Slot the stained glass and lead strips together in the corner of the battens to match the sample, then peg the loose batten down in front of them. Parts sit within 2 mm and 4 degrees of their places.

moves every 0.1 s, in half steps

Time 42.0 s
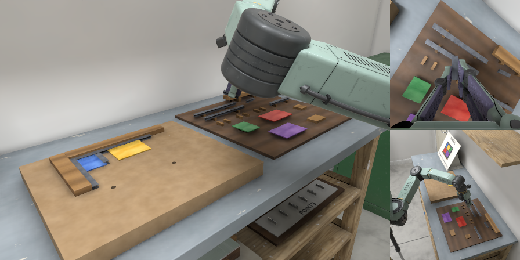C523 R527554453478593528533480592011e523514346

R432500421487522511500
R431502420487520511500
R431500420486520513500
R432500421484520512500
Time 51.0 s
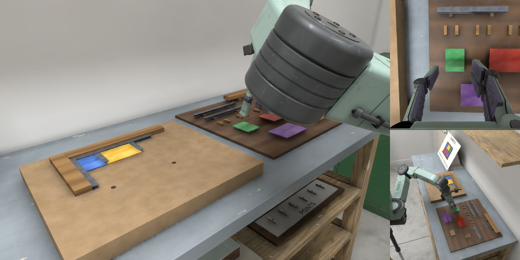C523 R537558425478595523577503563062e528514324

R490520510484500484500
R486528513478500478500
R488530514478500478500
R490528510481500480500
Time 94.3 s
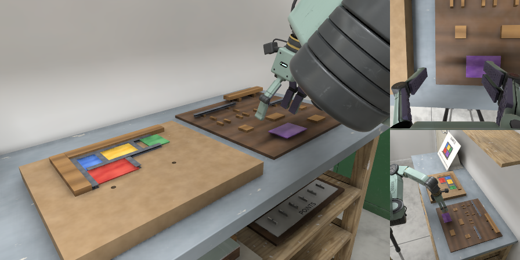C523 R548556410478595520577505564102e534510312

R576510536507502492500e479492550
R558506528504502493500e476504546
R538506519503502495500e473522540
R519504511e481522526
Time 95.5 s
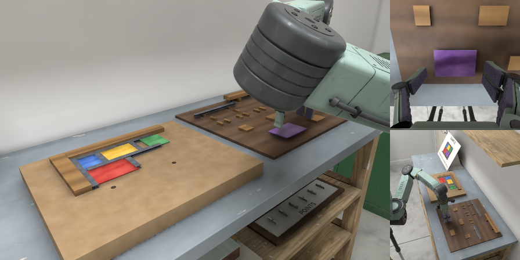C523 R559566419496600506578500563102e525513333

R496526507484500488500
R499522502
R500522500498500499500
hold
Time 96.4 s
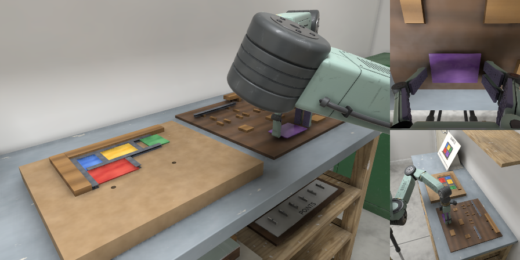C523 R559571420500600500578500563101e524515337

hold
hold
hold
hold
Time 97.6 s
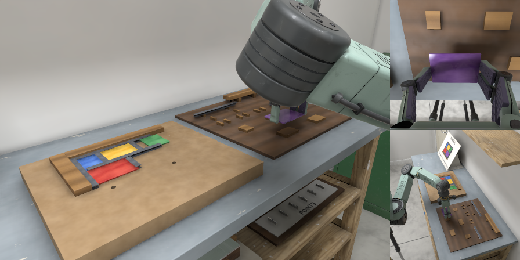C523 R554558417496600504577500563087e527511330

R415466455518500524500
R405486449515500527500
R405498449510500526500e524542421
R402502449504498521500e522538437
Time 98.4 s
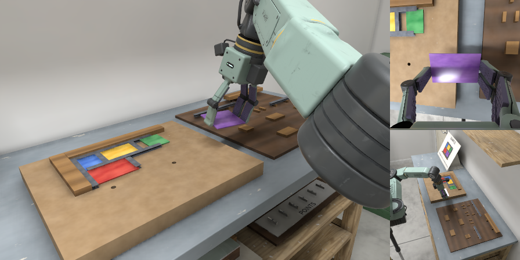C523 R513554396471595513575514564087e536523301

R401508451493498508500
R410512456494500506500
R417512460495500504500
R437512469497498505500
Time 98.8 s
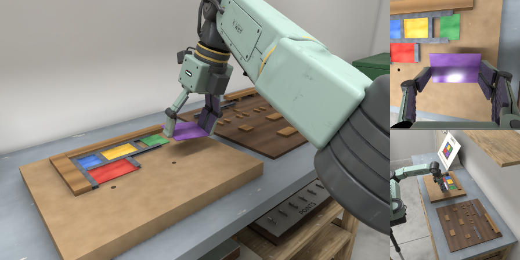C523 R495555386468594510575519564087e538526298

R456510480
R480506491
R494502499
hold
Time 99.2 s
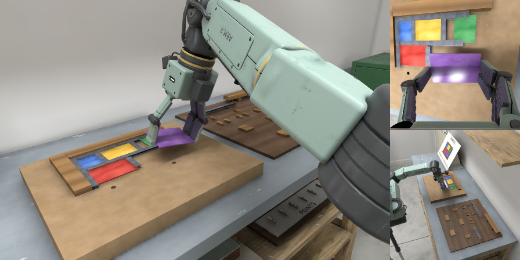C523 R487557383466594509574521564087e539527297

hold
R495506502498500492500
R491512504495500481500
R488516505493502475500e480488532
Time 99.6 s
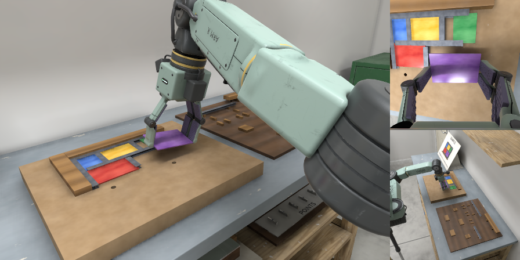C523 R485559383475597506576515564087e536527300

R485518503492500473500e483474534
R485518503494500474500e482476536
R488518505493500475500e482482536
R492516502495500481500e488482530
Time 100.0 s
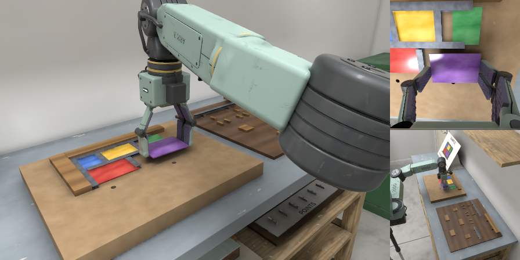C523 R483563384493600502577504563087e532522308

R495512502496500486500e494484519
R498514499e495498509
R500518500499500497500e496506503
R498514503e499502502
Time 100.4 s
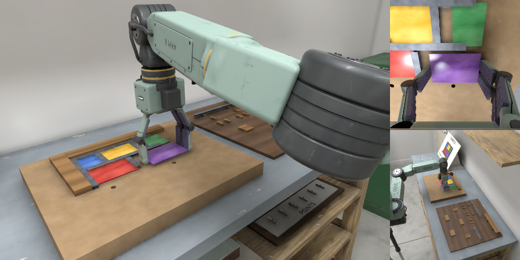C523 R482566384500600500578500563087e531521310

R493504508e496500507
R492500509
R493500508
R495500504
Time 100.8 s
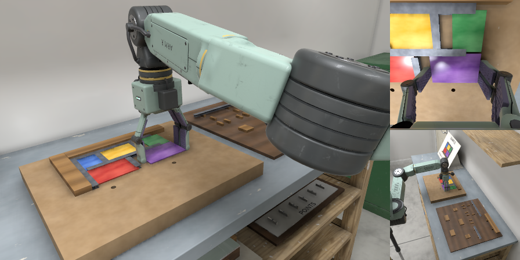C523 R481567386500600500578500563087e530521312

hold
hold
R500500500500500500510
R500500500500500500507
hold
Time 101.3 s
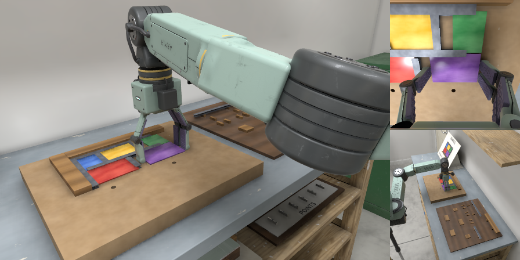C523 R480567386500600500578500563092e530521312

hold
R500496500
R502480501500502500500
R506462506499506502500
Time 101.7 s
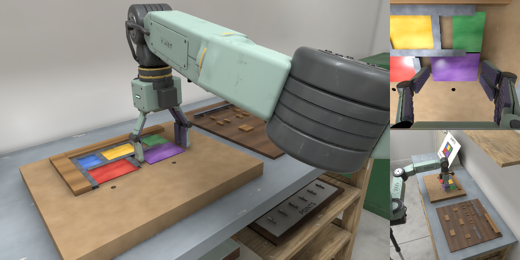C523 R481565386500600500578500563094e530520312

R522454522502514505500
R538456538503524511500
R549468548504528518500
R552482550506526522500
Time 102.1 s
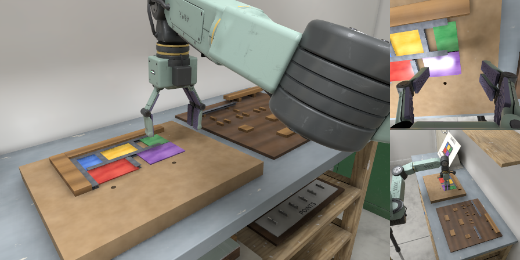C523 R488556393492600502586506550094e532516313

R554492551508526523500
R552498550509526521500
R555500554509526521500
R558502556508528518500
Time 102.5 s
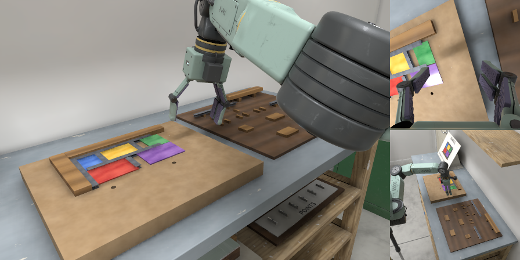C523 R500555405475596511592520532094e533515311

R563500563505532512500
R566500570501534507500
R571500574500534504500
R570500572499534502500
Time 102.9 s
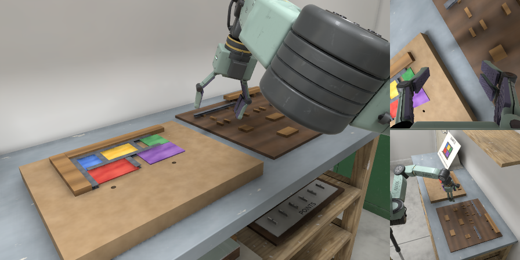C523 R515555420472594519596527509094e530513319

R570500572497536501500
R569502573497536501500
R569502573497534501500
R570500572499534502500
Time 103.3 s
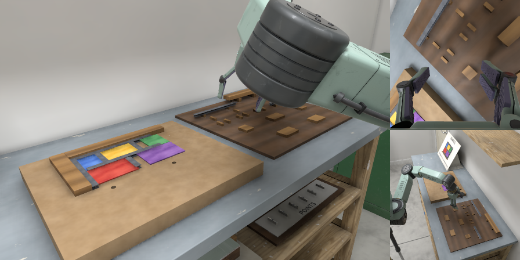C523 R530555436477594524594528482094e526511334

R570498572499536502500
R569500573499536502500
R571502574499536502500
R571502574501536503500
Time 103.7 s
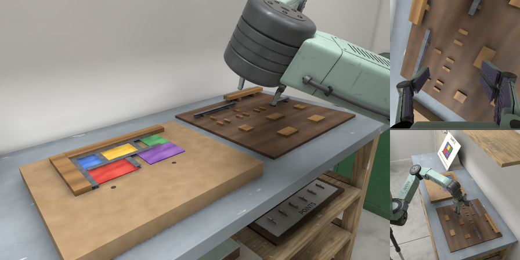C523 R546555452482594528585529457094e524510352

R570502572500534504500e502506582
R570504572500534504500
R566506570500534504500
R557506562503530504500
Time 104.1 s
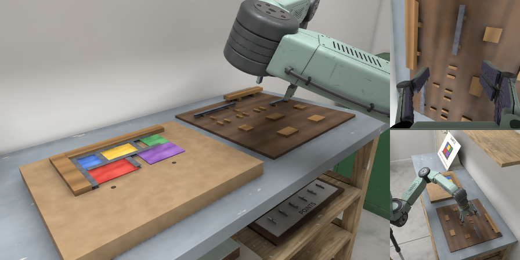C523 R561556468487594531570531436094e526510371

R542506544503522504500
R529506530501514503500
R514502515502508501500
R504500505
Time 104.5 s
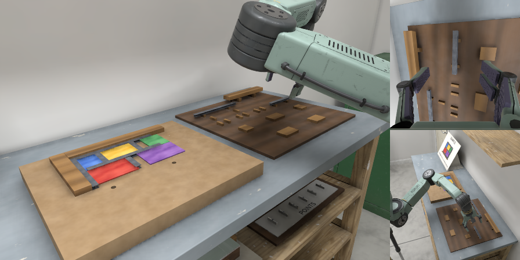C523 R568557475489594533561533428094e528511379

hold
hold
R498506503495500497460
R496510507487500495460
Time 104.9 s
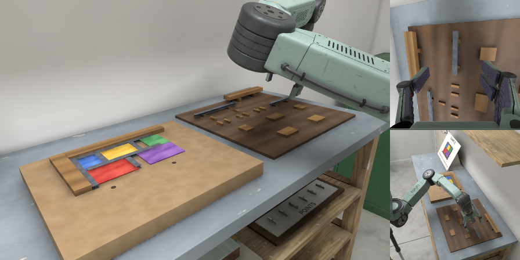C523 R568558476490594532561532427093e528511379

R496514511482500495460
R498516512482500495460
R496518511481500494460
R496518511481500494460
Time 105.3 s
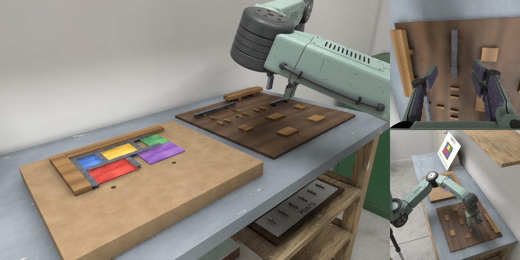C523 R567561478494598518562518424062e530513387

R496518511481500494460
R497516510482500495467
R498514508484500496500
R499512506488500498500
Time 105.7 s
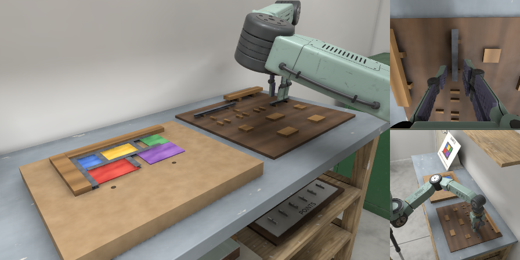C523 R566564480499600506563506422030e533515394

R498512503492498498500
R500514500495498497500
R498514499
R500514500
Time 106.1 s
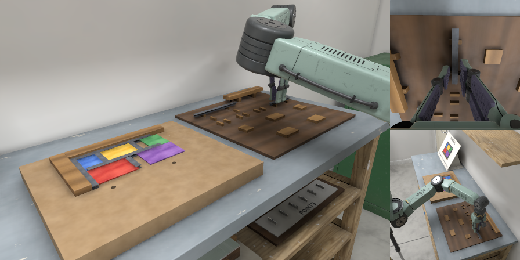C523 R566568481501600500563500423020e534517397

R500508500
hold
hold
hold
R500500500500500500480
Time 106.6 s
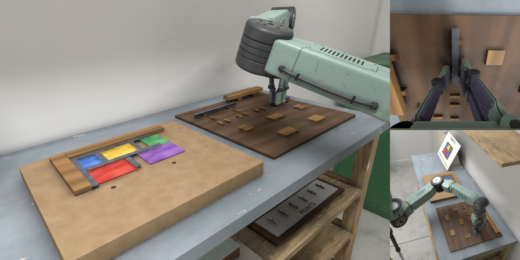C523 R566569481500600500563500423020e534517397

hold
hold
hold
hold
